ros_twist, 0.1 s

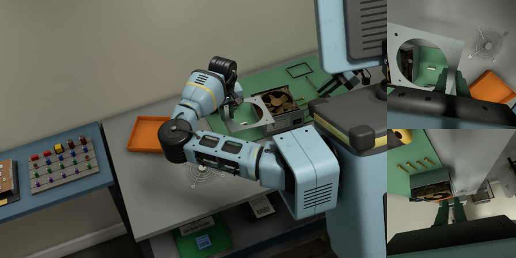R 480 -42 153, 1 81 -59, -100 2 1, 14. L 499 301 150, 1 0 -100, 0 100 0, 20. Base. Camera -572 575 1235, 69 -10 -71, -26 -96 -13

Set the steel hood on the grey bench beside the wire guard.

right_twist: {linear: {x: 0.000, y: 0.000, z: 0.000}, angular: {x: 0.00, y: 0.00, z: 0.00}}
right_gripper: {position: 0.014}
left_twist: {linear: {x: -0.098, y: 0.240, z: -0.063}, angular: {x: 0.04, y: -0.01, z: 0.06}}
left_gripper: {position: 0.000}
cmd_vel: {linear: {x: 0.000, y: 0.000}, angular: {z: 0.00}}
